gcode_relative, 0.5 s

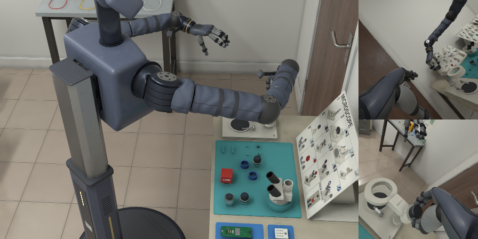R 636 -219 969, 0 -1 -100, 57 82 -1, 28, tips 14 25 124, 24 68 125, 6 67 124, -10 40 63, -21 39 58. L 629 108 1031, 22 -61 -76, -19 74 -65, 96, tips 15 12 123, 21 -106 124, 4 -106 125, -13 -107 122, -28 -104 102. Base. Camera -677 -1185 2255, 48 57 -66, 75 -66 -3

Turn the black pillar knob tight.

T1 G91 G1 X-0.4 Y0.4 Z0.1 A0.0 B-0.1 C-37.8 S11.9
T1 M100 (thumb) 0.8 -5.5 3.4
T1 M100 (index) 0.1 2.3 1.1
T1 M100 (middle) 0.0 1.5 1.0
T1 M100 (ring) 0.1 -0.1 -3.9
T1 M100 (little) 0.1 1.1 -3.9
